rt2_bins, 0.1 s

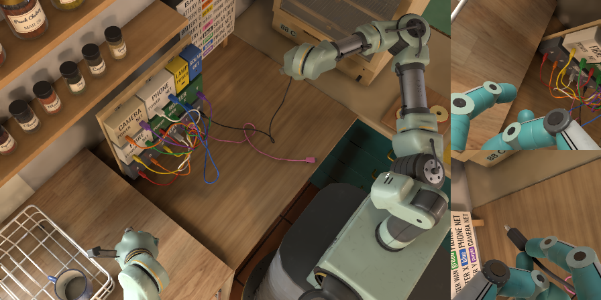R 505 -356 256, 39 -44 -81, -54 60 -59, 15, tips 0 28 102, 8 4 145, -8 3 146. L 485 337 298, 58 -27 -77, 70 -31 64, 29, tips 0 -29 102, 17 -9 146, -17 -9 146. Base. Camera 148 435 1333, 27 -36 -89, -77 -64 2

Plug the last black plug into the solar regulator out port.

0 134 138 135 128 128 142 255 128 128 128 128 128 128 128 128 128 128 128 128 128 128 128 203 128 128 128 128 128 128 128 128 128 128 128 128
